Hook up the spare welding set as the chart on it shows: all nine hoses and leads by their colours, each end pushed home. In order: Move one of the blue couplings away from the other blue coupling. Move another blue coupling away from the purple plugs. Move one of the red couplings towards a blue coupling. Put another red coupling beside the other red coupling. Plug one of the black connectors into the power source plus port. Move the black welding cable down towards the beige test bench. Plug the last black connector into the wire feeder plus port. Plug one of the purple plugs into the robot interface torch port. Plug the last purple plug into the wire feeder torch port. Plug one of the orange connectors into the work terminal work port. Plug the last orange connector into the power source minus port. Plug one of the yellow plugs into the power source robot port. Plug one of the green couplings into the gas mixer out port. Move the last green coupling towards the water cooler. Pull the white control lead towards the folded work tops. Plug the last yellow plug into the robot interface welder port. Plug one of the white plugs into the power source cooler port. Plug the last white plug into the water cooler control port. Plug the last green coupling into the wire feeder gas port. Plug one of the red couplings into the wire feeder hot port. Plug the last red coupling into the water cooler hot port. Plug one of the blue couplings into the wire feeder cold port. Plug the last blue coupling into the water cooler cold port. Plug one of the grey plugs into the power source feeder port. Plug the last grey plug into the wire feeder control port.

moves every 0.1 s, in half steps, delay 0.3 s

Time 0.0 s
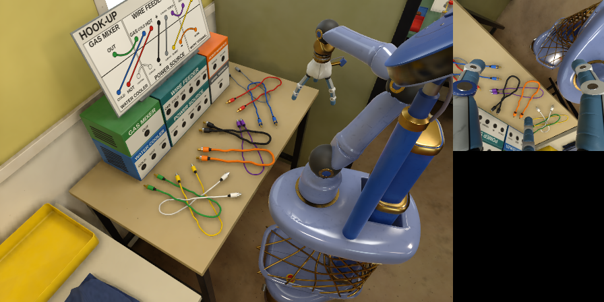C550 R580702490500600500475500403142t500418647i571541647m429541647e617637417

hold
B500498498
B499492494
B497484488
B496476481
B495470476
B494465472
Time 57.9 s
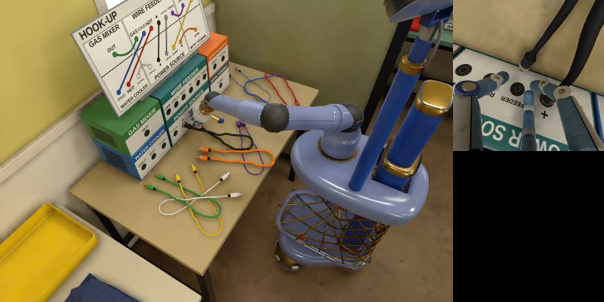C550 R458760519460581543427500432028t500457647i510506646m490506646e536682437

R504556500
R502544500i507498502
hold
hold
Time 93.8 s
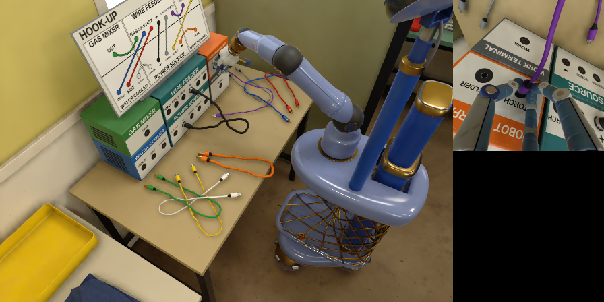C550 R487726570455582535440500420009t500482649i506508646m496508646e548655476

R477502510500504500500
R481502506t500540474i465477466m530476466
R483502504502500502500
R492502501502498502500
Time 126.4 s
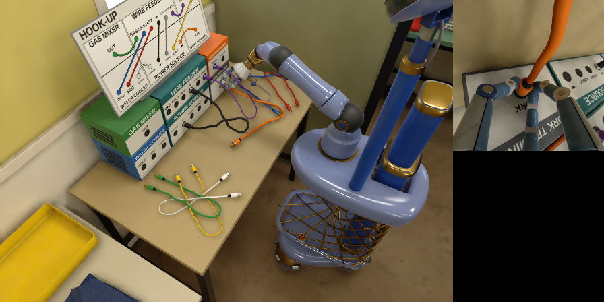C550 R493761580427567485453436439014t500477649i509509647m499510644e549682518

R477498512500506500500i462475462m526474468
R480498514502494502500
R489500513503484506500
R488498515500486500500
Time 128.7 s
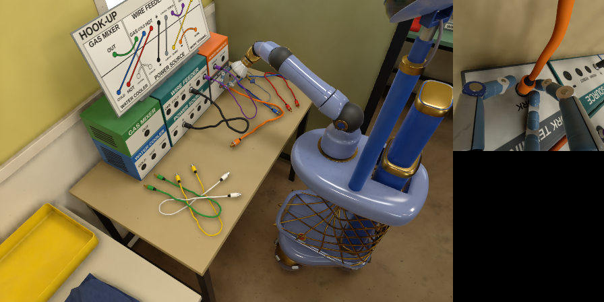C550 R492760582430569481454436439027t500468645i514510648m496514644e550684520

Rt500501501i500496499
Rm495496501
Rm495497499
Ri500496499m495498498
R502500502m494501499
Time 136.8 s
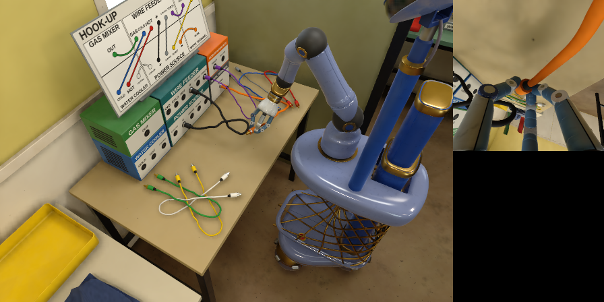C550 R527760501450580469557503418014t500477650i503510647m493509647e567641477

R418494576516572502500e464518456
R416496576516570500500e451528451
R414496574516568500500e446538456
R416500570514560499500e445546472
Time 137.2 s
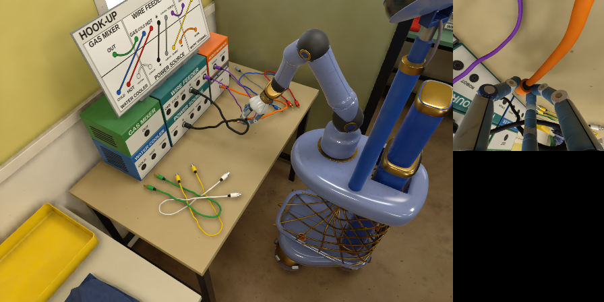C550 R512759517440580504510512401014t500477650i503510647m493509646e565641473

R419508560508542499500e446546500
R422516550504522500500e453542527
R436514540504508500500e470532541
R449506529
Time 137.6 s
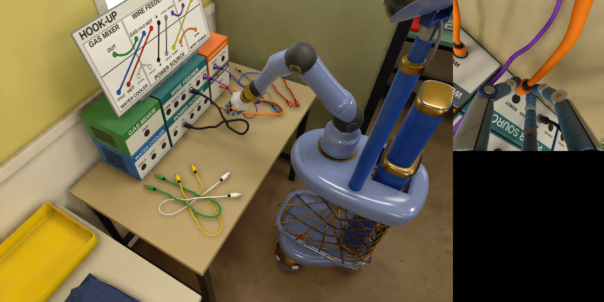C550 R495759534452579539463522410014t500477650i503510647m493509646e555648466

R470500517
hold
R496498500
hold
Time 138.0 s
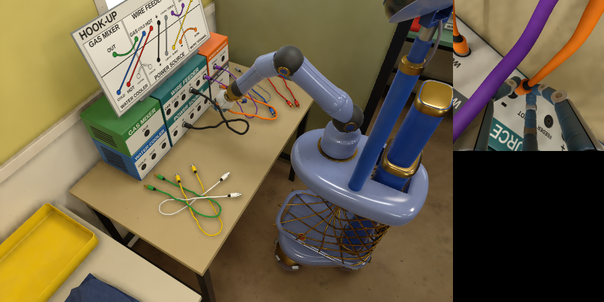C550 R483762543457578545455524414014t500477650i503510647m493509646e549654475

hold
R494498503500504500500
R489498507500508500500
R489498509
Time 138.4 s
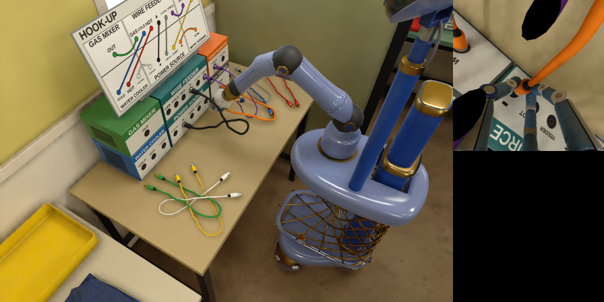C550 R480762544457578545455525414014t500477650i503510647m493509646e548655476

R489498507498502500500
R489498507
R489498507
R494498503
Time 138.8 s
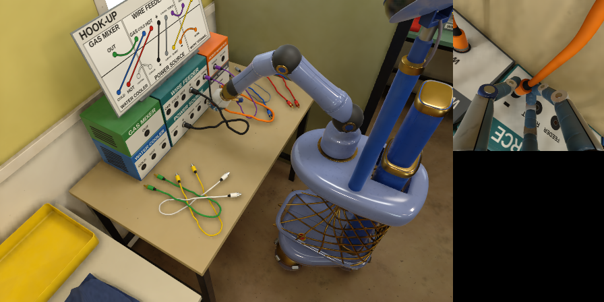C550 R478762545458578547452525416014t500477650i503510647m493509646e548656478

R496498502
hold
hold
R489498505
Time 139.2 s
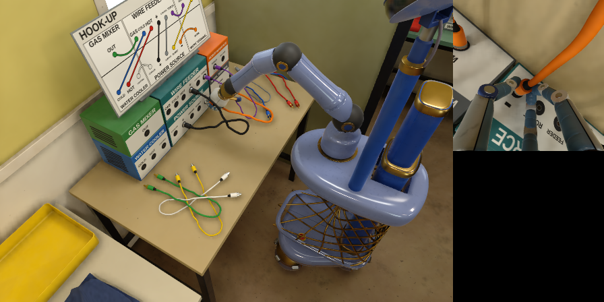C550 R477762547459579546452524416014t500478650i503510647m493509646e548656482

R483500508
R481502508496502496500
R483494506493504489500
R481488508491506487500
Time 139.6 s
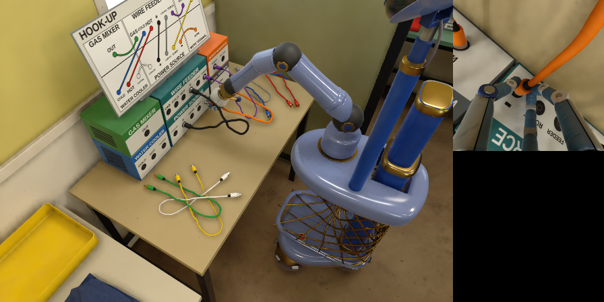C550 R476762547459579546452524416014t500477650i504510647m494509646e548656482

R477490508491506489500
R475492507496506496500
R477494508500504502500
R481496508503492506500
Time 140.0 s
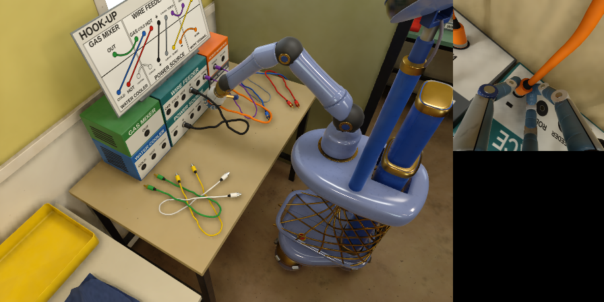C550 R474761548467583544450524417013t500477650i505510648m495510646e551657492

R485498510505480511500
R485502509509484515500
R488504503510494519500
R492502497507498515500
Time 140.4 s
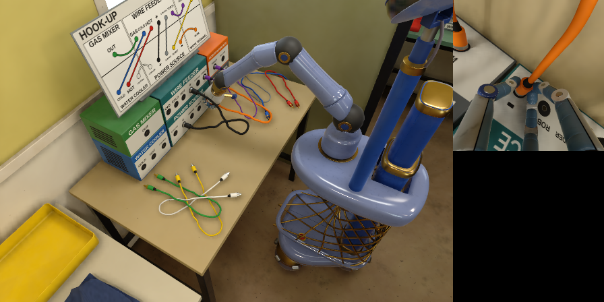C550 R474761548471585544447524418013t500477650i506510648m497510645e551658495

R496500496503498506500
R500500496
R500500496
R496500498
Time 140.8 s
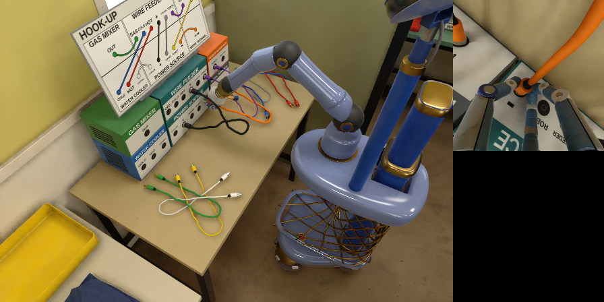C550 R474762549459579546451523416013t500478650i506510648m496510646e548657486

R492498499
hold
hold
Rt500527486i477482482m517483485
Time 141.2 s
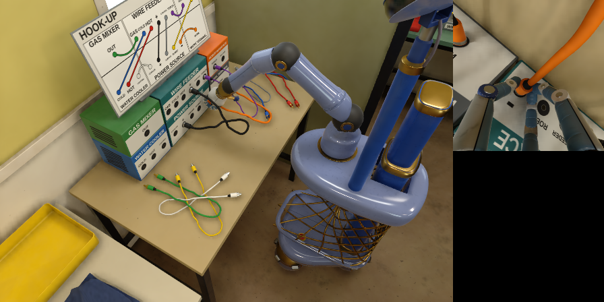C550 R474762549458578547451524416013t500478650i505510648m496510646e548657484

R494498499t500491498i499500500m494496501
Rt500490496
Rt500490496i499500500
R500500502t500488496
Rt500479500m498499500
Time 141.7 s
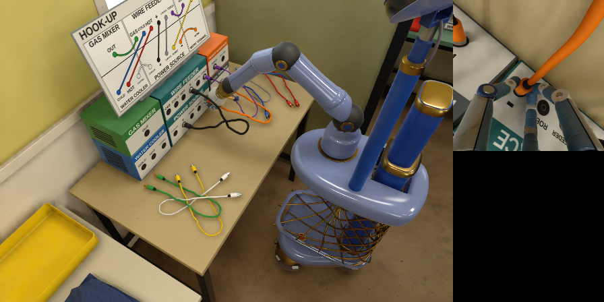C550 R474762548458578546451524416015t500475650i506510648m495509646e548657484

Rt500484502m498498500
Rm498497499
Rm498496499
Rt500500501
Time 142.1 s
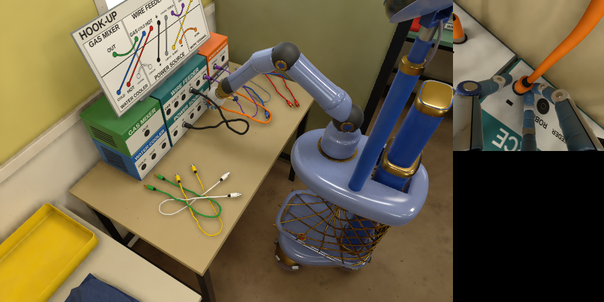C550 R473762548458578546451524416027t500459645i505510648m490507647e548657484

Rm499495500
hold
R502498500m500494500
R511490487m501494499
R525476470
R543460454m504497498
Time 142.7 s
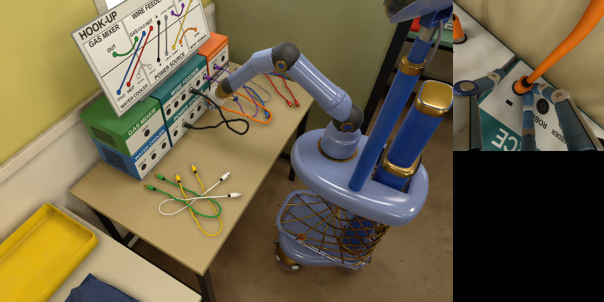C550 R473762548458578546451524416033t500449648i505510648m489506647e548657485

R555444451t500503499i502498499m502502499
R544414464t500505499i504497499m500504500
R523388476t500506499i504497499m499504501
R501382468496510500500i503498499
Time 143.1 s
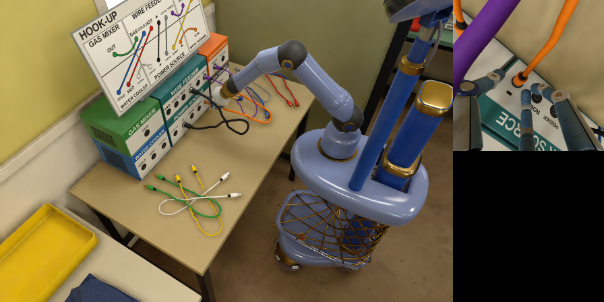C550 R480755541457578546451523416031t500449648i505510648m491501646e552652478

R483394446492520499500i502499500
R469432414488528501500t500501499
R459466391486536503500i501500500
R456488381485540505500
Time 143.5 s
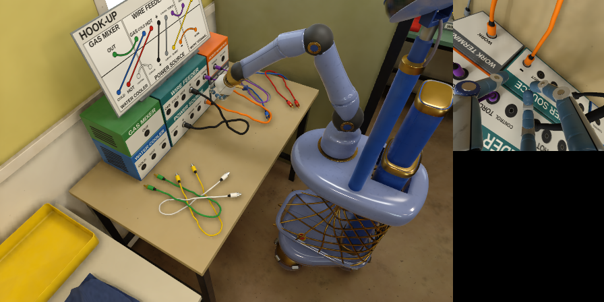C550 R483733534459578547447522418027t500456647i509506647m490505646e570639478

R456498379485542505500
R456502381485542507500
R456506383487540509500
R459518387489532507500
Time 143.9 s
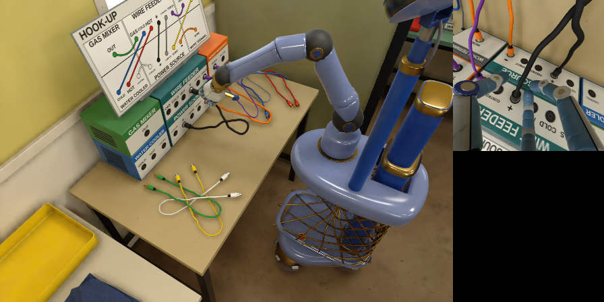C550 R475726511470582548426512434028t500456646i510506647m490505647e568639471

R465534396491524505500
R469552412493516505500
R473566427498510504500
R477574435
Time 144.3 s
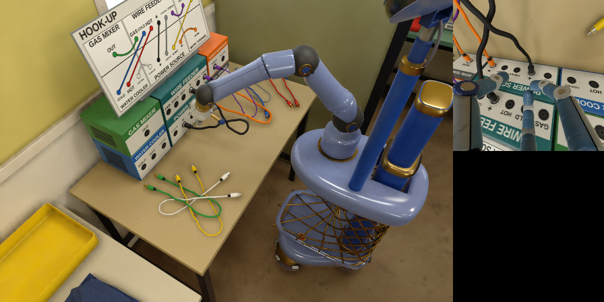C550 R466729486479585548410503456028t500456646i510506647m490505647e557646462

R478578437
R480578440
R480578442
R483570448
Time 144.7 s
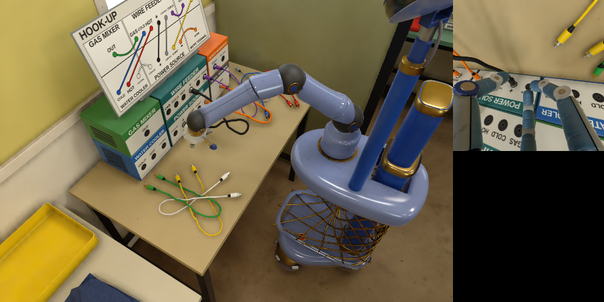C550 R461741471481586548407501462028t500456646i510506647m490505647e547657453

R486556458
R492530477
hold
R500500500
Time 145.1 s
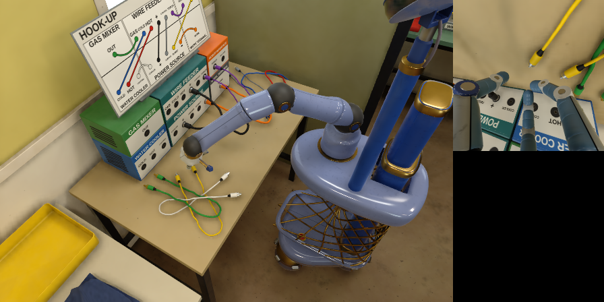C550 R456759458481586548408501462028t500456646i510506647m490505647e540669446

hold
hold
hold
R502526500498498500500
R502554498498494502500
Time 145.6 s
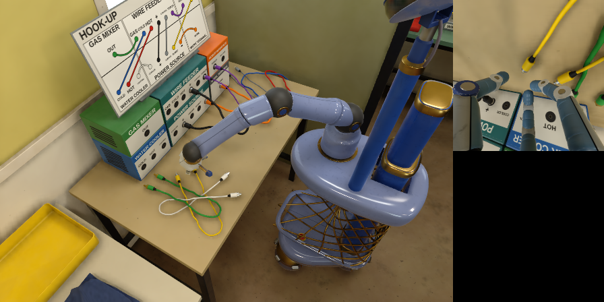C550 R455762456481586548408501462028t500456646i510506647m490505647e538672444

R500558500
R500546500
R502528500
hold
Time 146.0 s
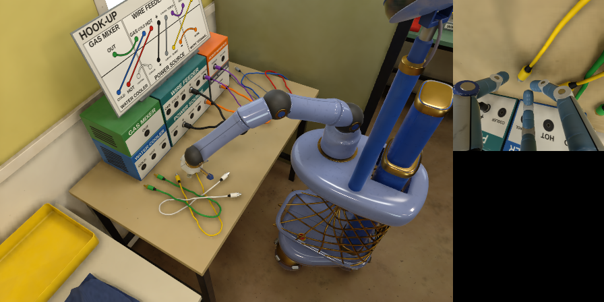C550 R456770455479586547409500459028t500456646i510506647m490505647e537674444

Ri503501501
Ri506500502
Rt500509501i504499503m504498499
Rt500513504i502499502
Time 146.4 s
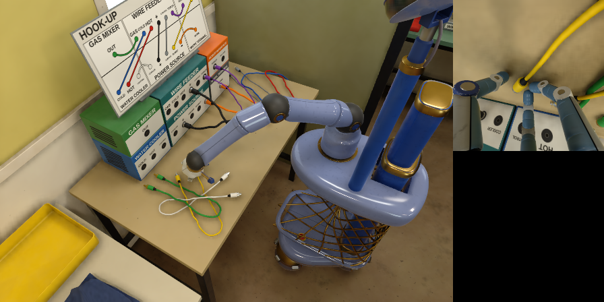C550 R456774455478586547409499459026t500456646i508506645m490505647e536677443

Rt500516502i497497500m504498499
Rt500519499i495495498
Rt500522496i494494497
Rt500522495i497497498
Rt500521495i496496497
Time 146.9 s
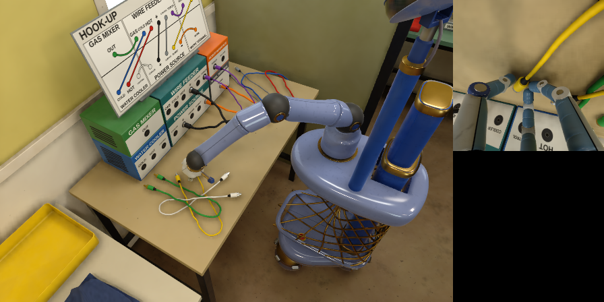C550 R456774455479586547409500459015t500470649i507504647m493504646e536677443

Rt500523493i495492495m503496497
Rt500522492i494487493m505491496
Ri493482491m506486494
Ri492478489m507482492
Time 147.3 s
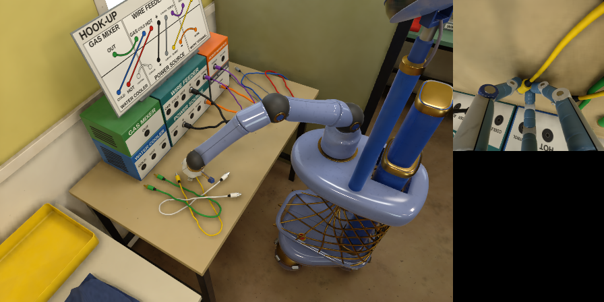C550 R456774456479586547409500459011t500479649i507508647m493507647e536677443

Ri490477487m509478489
hold
R498502500t500510496i499497500m499498500
R500480502i498496501m499498500
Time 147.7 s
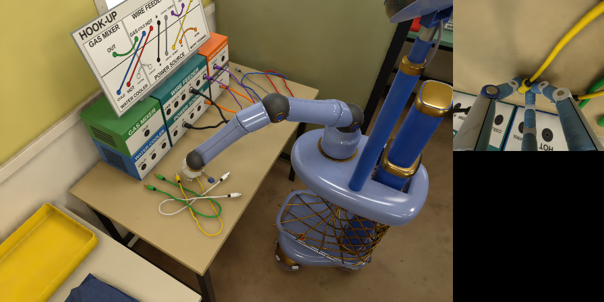C550 R456774455479586547409500459010t500480650i507507646m493507647e536677443

R500452502
R500436502t500516494i494491495m507493496
R502440500t500527486i479482481m522484483
R500464500t500538476i468476465m533478468
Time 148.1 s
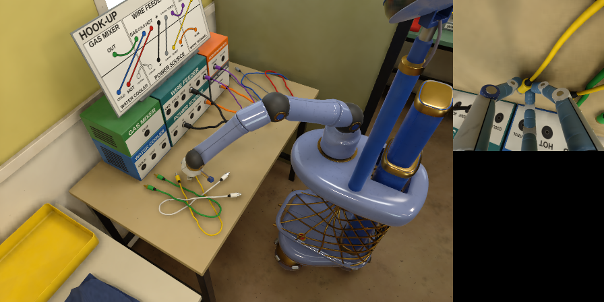C550 R455771455479586547409500459012t500480650i507509648m493508647e536676443

R500486500t500541473i465474461m535475463
Rm534476464
Rt500539474i467474463
hold
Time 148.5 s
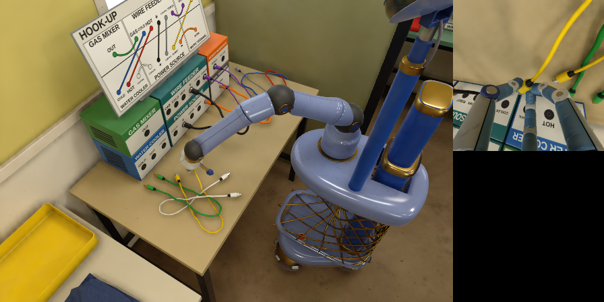C550 R456761455478586546409499459009t500482649i505509646m495508646e539670444

hold
R525500511500504500500
R554500522500510498500
R583498533500518498500
R603498539500524500500
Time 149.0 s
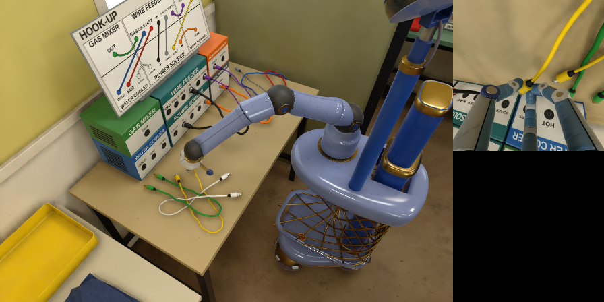C550 R456761455479586547409499459009t500482649i505509646m495508646e539670444

R615496538500528498500
R617494534500532498500
R618494526500536498500
R618492522500540496500
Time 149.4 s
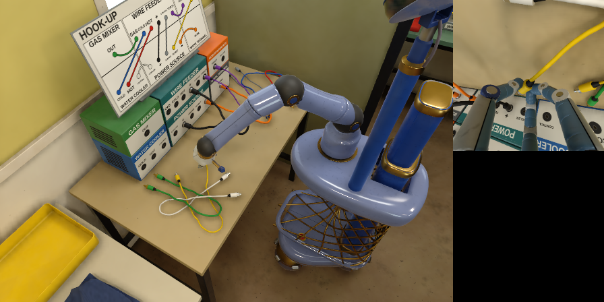C550 R469761461483586549405500468009t500482649i505509646m495508646e547659445

R618490524500538496500
R615490534502534498500t500538475i468473462m534475464
R607490553
R595490574500502498500
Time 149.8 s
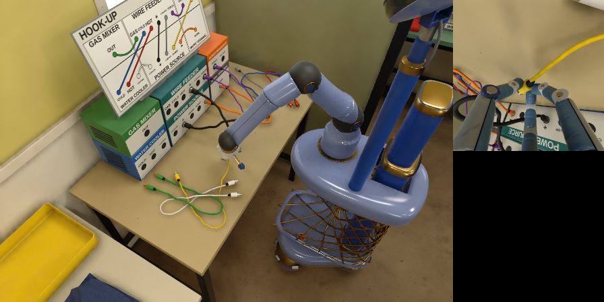C550 R495760467495586551400499491009t500482649i504509646m495508646e558649446

R575492594500484498500
R551492606500466498500
R519494607500450498500
R489494603500436498500
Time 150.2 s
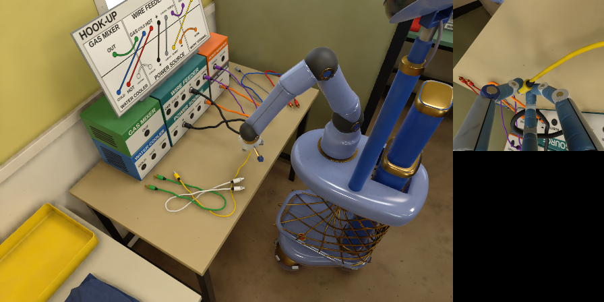C550 R521758479504586551400499508009t500482649i504509646m495508646e569640451

R458494592502428500500
R440494578500426504500
R436494560497440506500
R441496544495458506500
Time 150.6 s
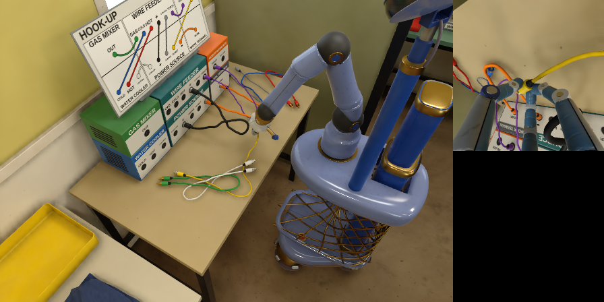C550 R527757499490586550402500480009t500482649i504509646m495508646e578635461

R442496538495466506500i468472462e455520489
R423494540491466509500e443528492
R397494542484466514500
R389500547480472514500
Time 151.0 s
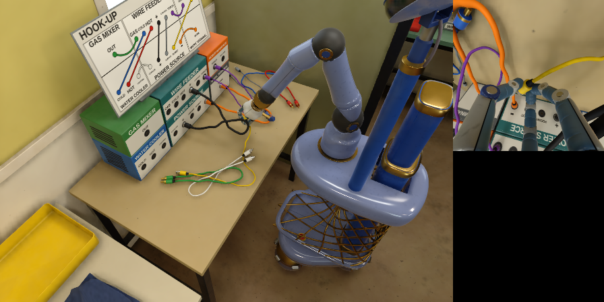C550 R513757515465586536424497435009t500482649i504509646m495508646e574636466

R389502545481474512500
R401510540485480509500
R415518541
R430516537498496504500
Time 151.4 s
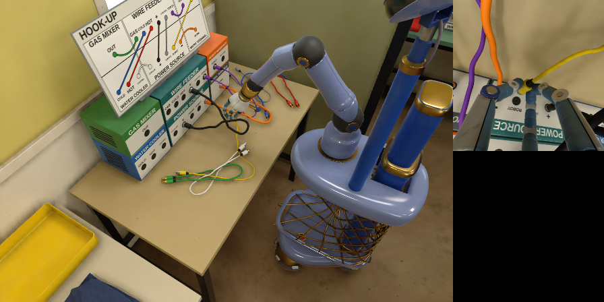C550 R494757524452586518441484421009t500482649i504509646m495508646e560644469

R443510530
R462504520i468471461
hold
R496498502
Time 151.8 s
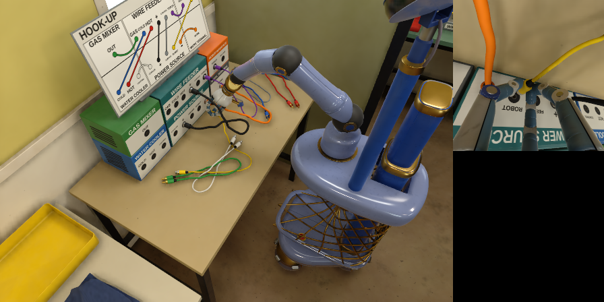C550 R476760532449586507449476417009t500482649i504509646m495508646e547656476

hold
hold
hold
hold
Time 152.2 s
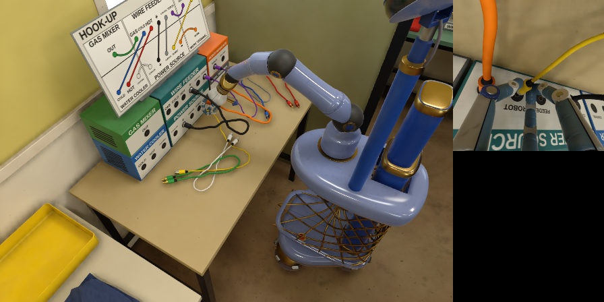C550 R471761534448585507450476417009t500482649i504509646m495508646e544660478

R498498502
hold
hold
R500500500
